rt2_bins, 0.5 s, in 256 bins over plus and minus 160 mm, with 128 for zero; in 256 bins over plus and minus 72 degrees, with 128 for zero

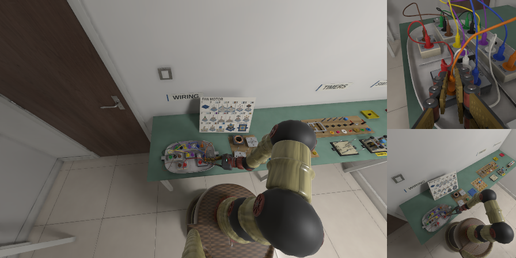R 360 87 66, 25 86 -45, 96 -28 1, 11. Base. Camera 42 186 939, 56 -2 -83, -3 -100 0

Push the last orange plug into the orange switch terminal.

0 129 128 133 128 128 128 243 128 128 128
